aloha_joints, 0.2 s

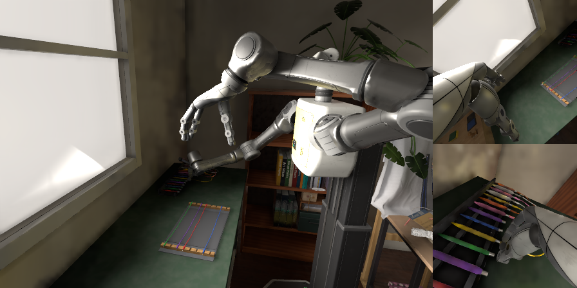R joints 28 36 -35 73 8 -93 133, 655 -488 22, 25 -5 -97, -20 -98 0, 0, tips 18 42 123, 20 60 124, 7 48 68, -11 47 60. L joints 55 112 -26 130 109 -65 27, 482 381 548, 0 0 -100, -94 34 0, 104, tips 9 10 133, 25 -112 135, 6 -113 135, -11 -113 131. Torso joints 829. Base. Camera 451 1007 718, 2 -96 -29, -100 -3 2
[0.966, 1.955, -0.459, 2.277, 1.897, -1.127, 0.468, 1.00, 0.009, 0.010, 0.133, 0.025, -0.112, 0.135, 0.006, -0.113, 0.135, -0.011, -0.113, 0.131, 0.488, 0.629, -0.614, 1.273, 0.142, -1.621, 2.313, 0.00, 0.018, 0.042, 0.123, 0.020, 0.060, 0.124, 0.007, 0.048, 0.068, -0.011, 0.047, 0.060, 0.829, 0.000, 0.000, 0.000]

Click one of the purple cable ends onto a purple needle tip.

[0.966, 1.955, -0.459, 2.277, 1.897, -1.127, 0.468, 1.00, 0.009, 0.010, 0.133, 0.025, -0.112, 0.135, 0.006, -0.113, 0.135, -0.011, -0.113, 0.131, 0.488, 0.629, -0.614, 1.273, 0.142, -1.621, 2.313, 0.04, 0.017, 0.037, 0.123, 0.019, 0.065, 0.124, 0.007, 0.047, 0.074, -0.011, 0.044, 0.066, 0.829, 0.000, 0.000, 0.000]
